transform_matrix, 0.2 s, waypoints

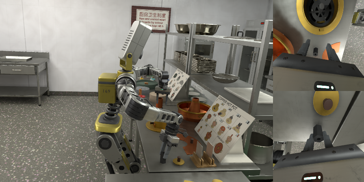R 274 -360 46, -24 -11 -97, 42 -91 0, 30. L 312 203 152, -1 -1 -100, -98 20 1, 56. Base. Camera 110 -1441 690, 0 96 -27, 100 1 5
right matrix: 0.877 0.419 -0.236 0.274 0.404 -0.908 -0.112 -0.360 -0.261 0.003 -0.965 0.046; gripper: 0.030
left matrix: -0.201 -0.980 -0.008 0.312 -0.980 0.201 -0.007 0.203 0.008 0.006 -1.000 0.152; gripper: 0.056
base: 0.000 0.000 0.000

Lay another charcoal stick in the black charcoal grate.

right matrix: 0.877 0.419 -0.236 0.275 0.403 -0.908 -0.111 -0.359 -0.261 0.003 -0.965 0.046; gripper: 0.000
left matrix: -0.097 -0.995 -0.007 0.319 -0.995 0.097 -0.007 0.260 0.008 0.006 -1.000 0.129
